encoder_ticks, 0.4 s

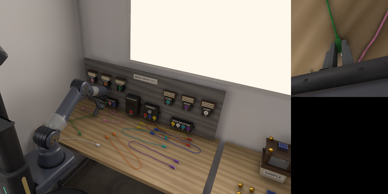R joints -3 65 49 18 88 -142, 593 96 21, -36 30 -88, 63 78 0, 12. Torso joints 424. Base. Camera -563 -925 1037, 78 38 -49, 46 -89 4
2017,2785,2605,2257,3045,428,12,424,0,0,2048

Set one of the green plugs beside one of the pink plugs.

1988,2623,2757,2314,2998,575,0,425,0,0,2048
